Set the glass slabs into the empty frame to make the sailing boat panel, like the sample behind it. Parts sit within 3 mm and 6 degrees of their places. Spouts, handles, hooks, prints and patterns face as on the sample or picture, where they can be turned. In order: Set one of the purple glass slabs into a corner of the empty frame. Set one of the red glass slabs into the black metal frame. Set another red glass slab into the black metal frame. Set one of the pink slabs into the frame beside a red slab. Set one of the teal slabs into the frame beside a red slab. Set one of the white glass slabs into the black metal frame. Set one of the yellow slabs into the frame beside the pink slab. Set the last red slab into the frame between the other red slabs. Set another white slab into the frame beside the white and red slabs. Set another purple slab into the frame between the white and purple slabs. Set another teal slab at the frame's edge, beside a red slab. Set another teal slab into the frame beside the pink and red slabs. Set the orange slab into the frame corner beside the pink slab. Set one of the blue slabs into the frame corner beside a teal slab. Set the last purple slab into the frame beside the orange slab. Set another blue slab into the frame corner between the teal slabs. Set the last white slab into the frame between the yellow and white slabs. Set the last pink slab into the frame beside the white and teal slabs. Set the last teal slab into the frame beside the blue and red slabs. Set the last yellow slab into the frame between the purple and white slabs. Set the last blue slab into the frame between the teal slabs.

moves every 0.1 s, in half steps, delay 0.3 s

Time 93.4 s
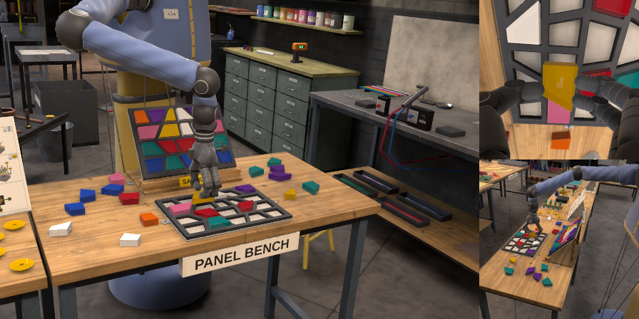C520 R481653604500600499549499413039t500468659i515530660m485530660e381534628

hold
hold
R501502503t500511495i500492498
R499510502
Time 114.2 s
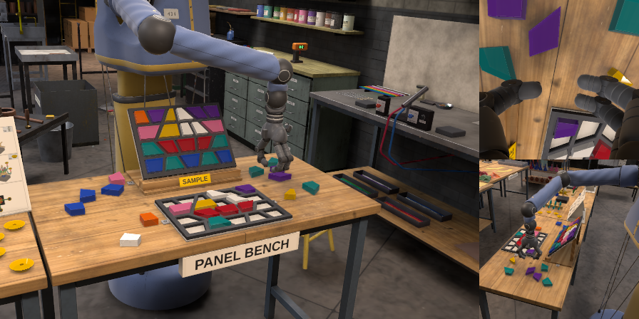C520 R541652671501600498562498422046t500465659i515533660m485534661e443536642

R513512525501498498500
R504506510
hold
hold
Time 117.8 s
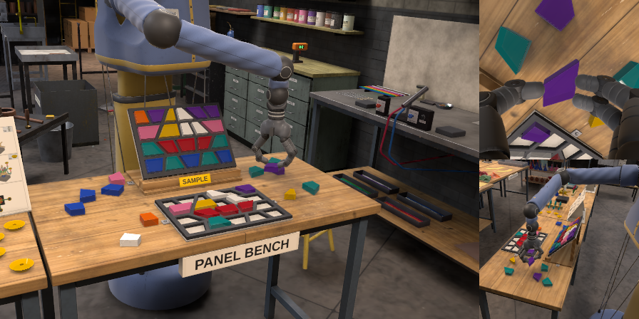C520 R537650670502600500598498481039t500469659i515530660m485530661e439528639

R452496450499414502500e460464481
R453496452499414502500e469462485
R452496450499412502500e465464485
R452496450500410500500e460466486
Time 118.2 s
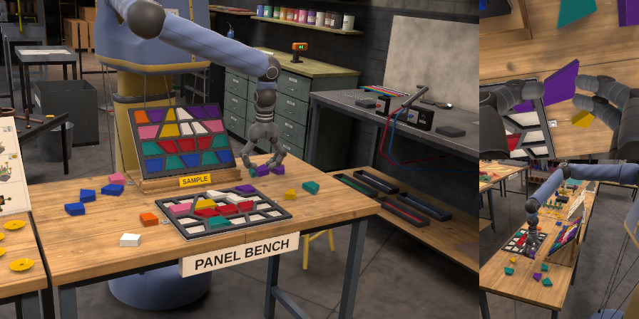C520 R525650658502600501585498552039t500469659i515530660m485530661e429521634

R452496450500412500500e466466488
R450496449499412502500
R452498450499412502500
R455498451500412500500
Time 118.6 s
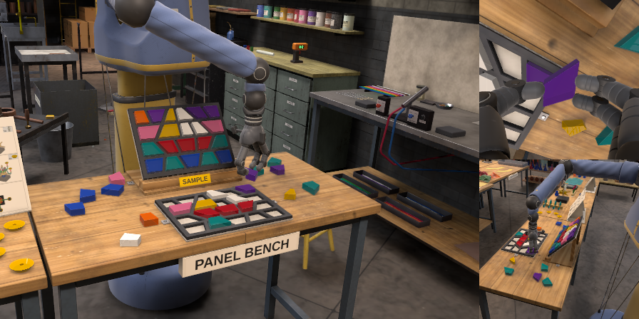C520 R516650648501600502542498591039t500469659i515530660m485530661e421512631

R457506456500414500500e481472494
R463510463497422501500
R476508475497442501500
R487506490499466502500
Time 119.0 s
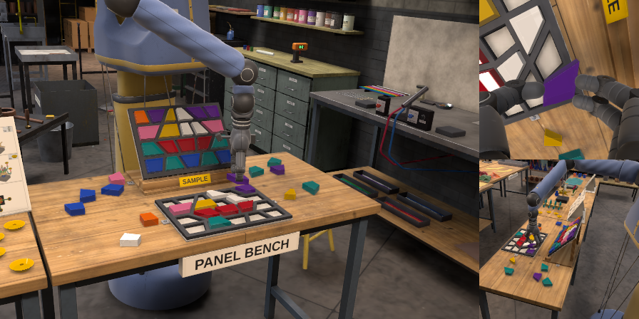C520 R505651636500600502472498596039t500469659i515530660m485530661e415506630

R494502498500486500500
R499498502
hold
hold
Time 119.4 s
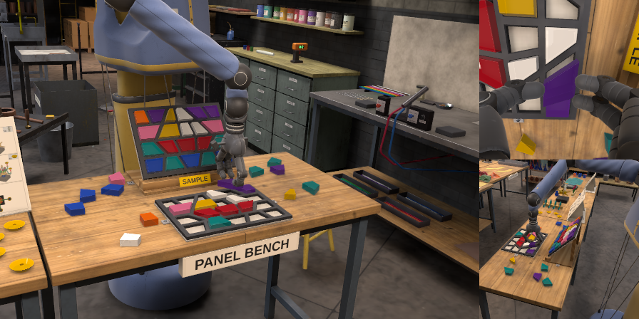C520 R502653633499600502451498587039t500469659i515530660m485530661e414504629

R498504504
R498512504500498500500
R499516502
R499518502e500530500
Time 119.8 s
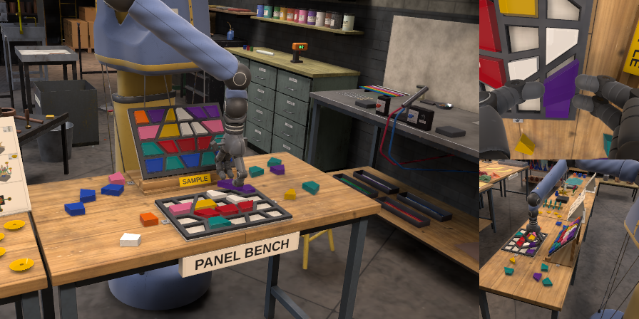C520 R502654633499600502452498587039t500469659i515530660m485530661e414504629

R497518503e493540497
R497516503e490540498
R499510502498500499500
R498510504
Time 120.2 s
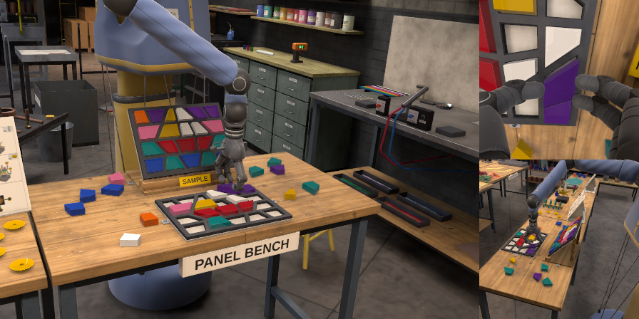C520 R501658633499600502451497587039t500469659i515530660m485530661e414509629

hold
hold
hold
R499498502t500508497i500494498m500493498
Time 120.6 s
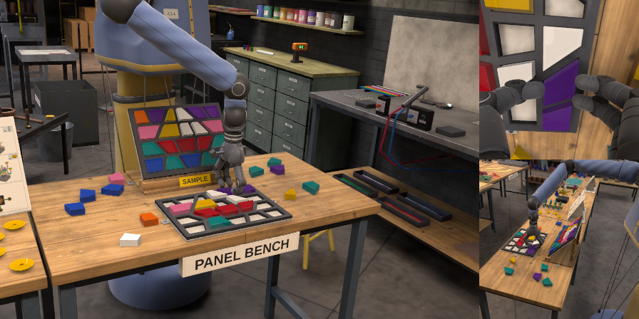C520 R502661633499600502451498587039t500469659i515530660m485530660e413512629

R499500502t500503499i500498499m500498499
Rt500499500i500501500m500501500
R498498504t500498500i500502500m500502500
R498488504t500496500i500504500m500504500
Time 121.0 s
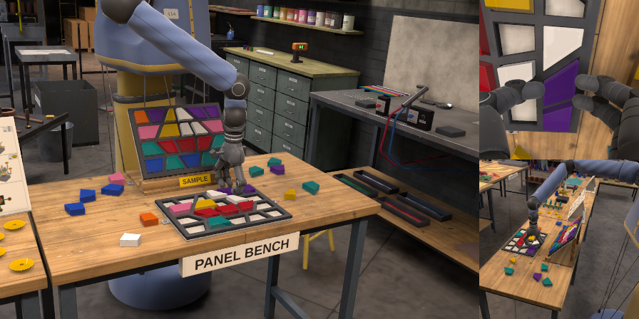C520 R502661633499600502451498587039t500469659i515530660m485530660e413512629

R500478504i500503500
R507466514m500502500
R516460528
R537460552
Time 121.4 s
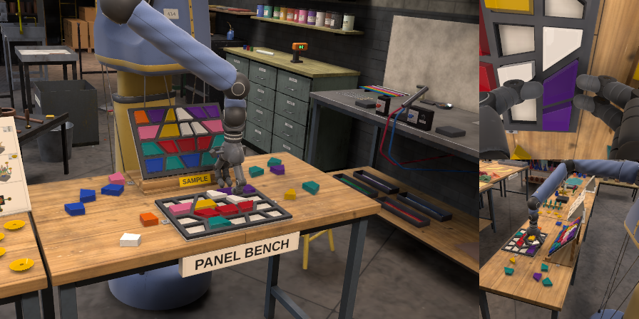C520 R501659633499600502451498587045t500466659i515533660m485533660e413511629

R553468576e555490514
R569480596e576498521
R577490608500498500500e587508525
R570498613502492501500
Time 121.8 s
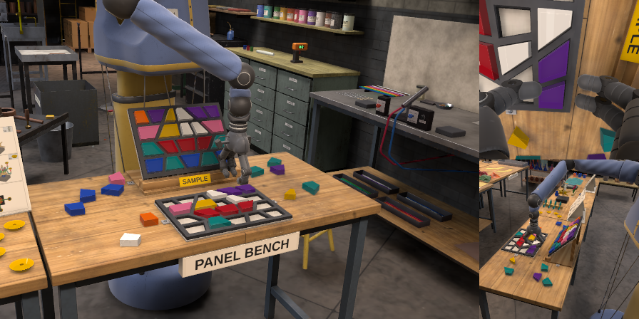C520 R508652643499600501451498587046t500465659i515534660m485534660e418508630

R561496619500484500500
R542504623500480500500
R528510626500476500500e569514533
R511516610500476500500e554514527
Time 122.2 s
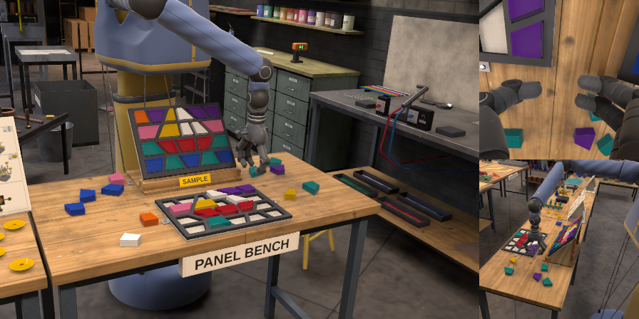C520 R523651666499600501446498584046t500465659i515534660m485534660e436509636

R499518591501480498500e537518520
R493518558503486499500
R495510528502492501500
R493510512
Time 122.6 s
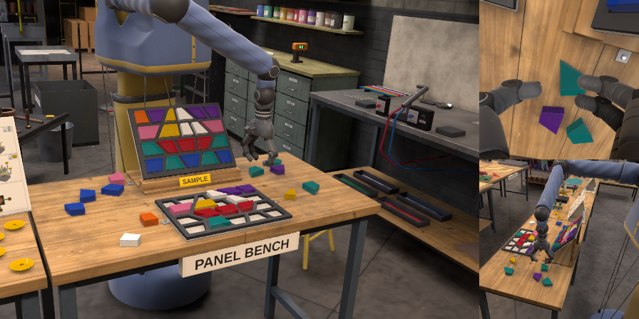C520 R526655689499600501432499574046t500465659i515534660m485534660e448513642

R498500506
hold
hold
R501504503
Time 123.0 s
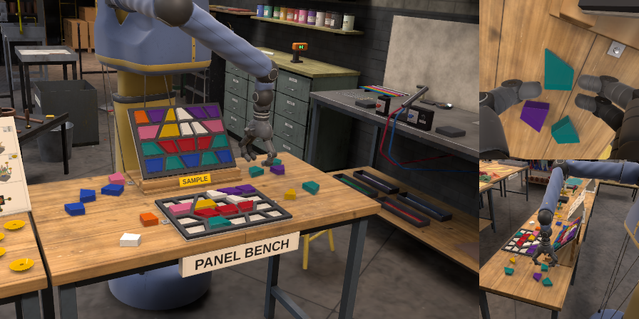C520 R526657693498600502430498571046t500465659i515534660m485534660e450514643

R500514500
R500520500
R499520502
R498516504
R498510504
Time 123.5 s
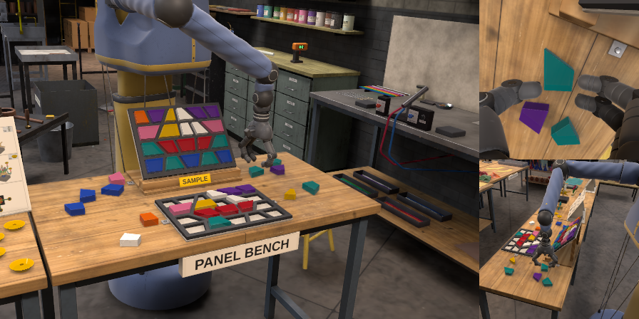C520 R526659693498600502430498571046t500465659i515534660m485534660e450516643

R501504503
hold
hold
hold
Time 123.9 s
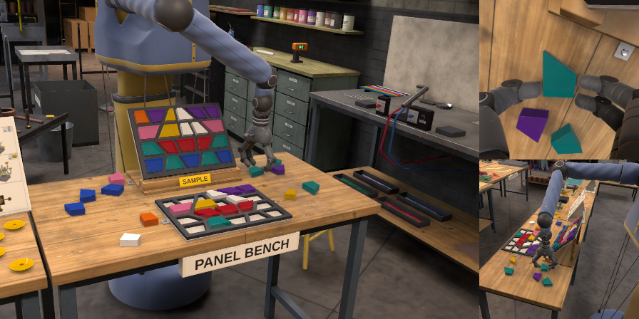C520 R526662693498600502430498571046t500465659i515534660m485534660e450518644

Rt500507500i500495500m500495500
Rt500510500
Rt500506500i500495500m500495500
Rt500500499i500499499m500499499
Rt500502497i500496498m500496498
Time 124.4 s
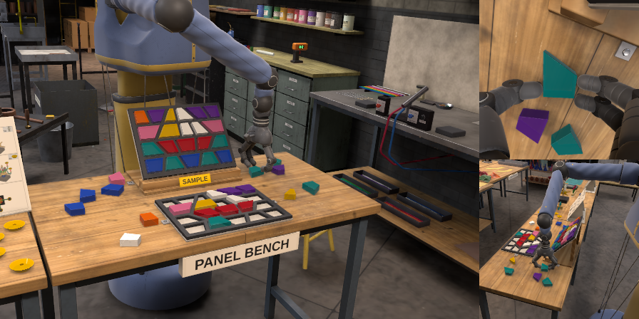C520 R526663693498600502430498571039t500469659i515531660m485531660e450518644

Rt500503497
Rt500505498i500496499m500496499
Rt500506498
Ri500496499m500496499
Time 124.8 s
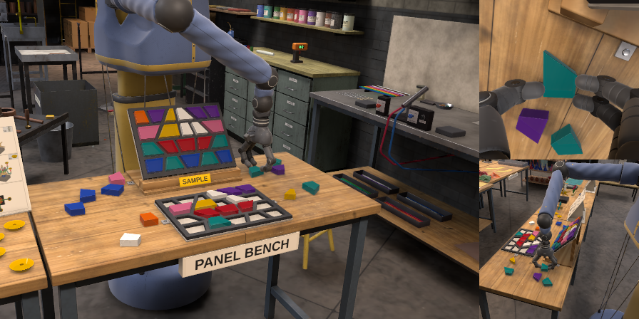C520 R526663693498600502430498571039t500469659i515530660m485530660e450518644

Rt500507497i500495498m500495498
R498492504
R498484504
R501472498t500508497i500493498m500494498
R503460493500502500500
R509452473500504500500t500509496m500493497e490468492
R517452444498506499500e482466490
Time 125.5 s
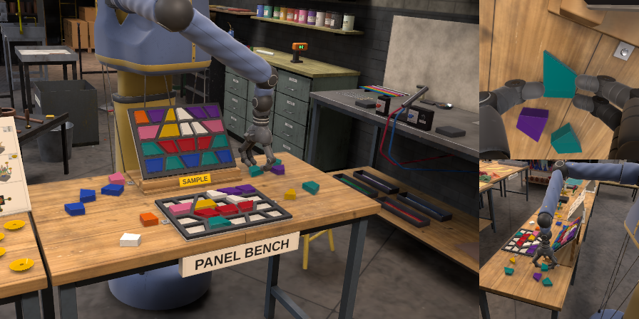C520 R526660692498600502430498571039t500469659i515530660m485530660e450516643

R520462415500510500500t500510495i500492497m500492497e478472486
R524472389500512500500
R521490377499512502500
R519492371498512499500
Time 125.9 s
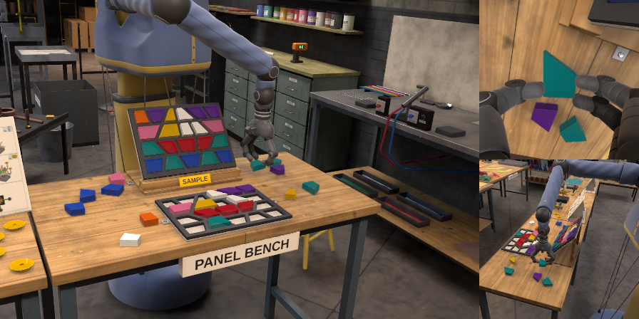C520 R529651681499600502433498575039t500469659i515530660m485530660e446509641

R514496372498512499500
R508496371498510499500
R505498372498510499500e496506498
R499500372498512499500e500508500
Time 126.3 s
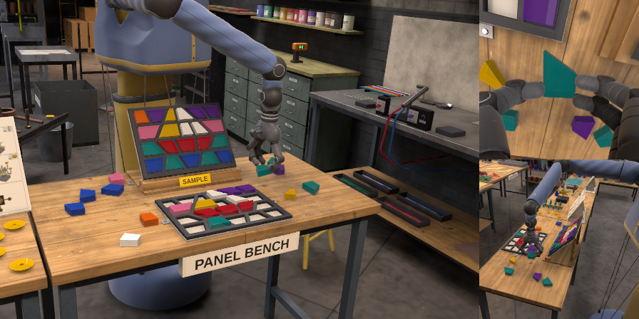C520 R532650657499600502440498580039t500469659i515530660m485530660e441509639

R497504382498512499500
R493512402498510499500
R494514430496508500500
R496510462
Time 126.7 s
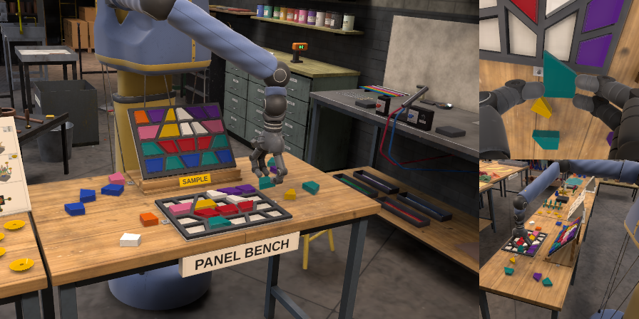C520 R533650628499600503446497584039t500469659i515530660m485530660e440510638

R499504487498502499500
hold
hold
hold
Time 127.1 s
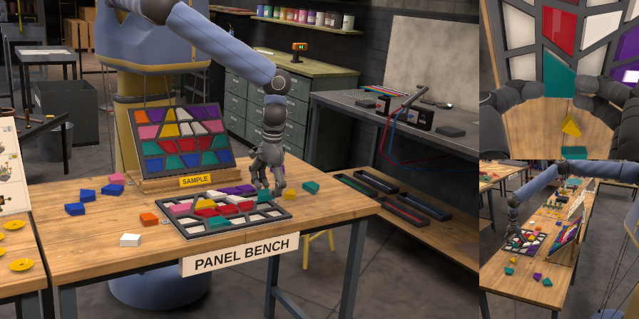C520 R532654615499600502451497587039t500469659i515530660m485530660e440513638

hold
R501504503
R501510503
R501516503
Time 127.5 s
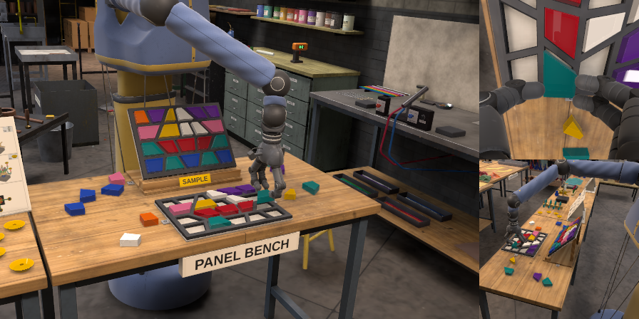C520 R532654615499600502451498587039t500469659i515530660m485530660e440513638

R499516502
R499516502
R499512502498498499500
R499510502
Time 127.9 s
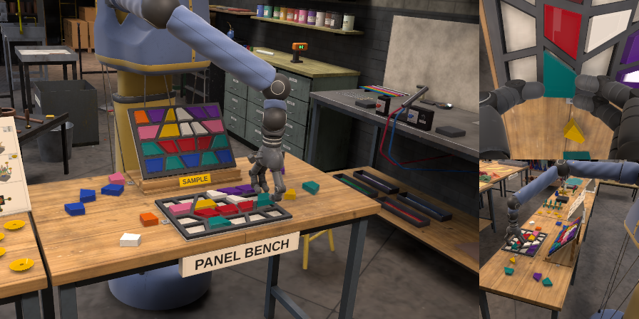C520 R532658615499600502451498587039t500469659i515530660m485530660e441516639

R498506504
R500502504
hold
hold
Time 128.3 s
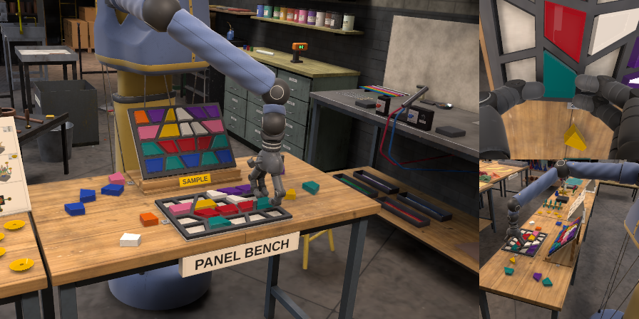C520 R532661614499600502450498587039t500469659i515530660m485530660e442518639

R498498504t500508496i500493497m500494498
Rt500503499i500498499m500498499
R499498502t500499500i500501500m500501500
Rt500498500i500502500m500503500
R499488502t500496500i500504500m500504500
R502478505500502500500m500503500
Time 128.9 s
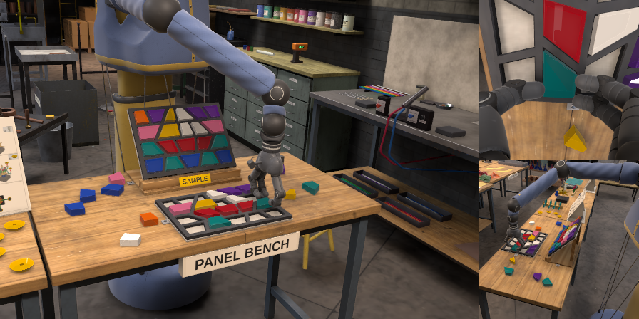C520 R532661614499600502450498587039t500469659i515530660m485530660e442518639

R508466512500512500500i500502500m500501500
R518460525500524500500
R538460544500544500500
R558466565500562500500e540514519
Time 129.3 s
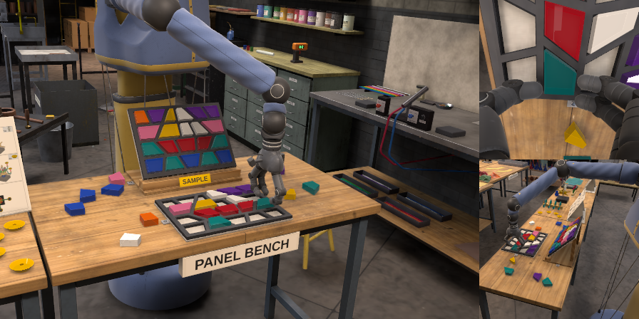C520 R533657615500600502453498588046t500465659i515534660m485534660e441516639

R572482582499572502500e556528532
R581492592500576500500e567538536
R583498597500578500500
R584498595500580500500
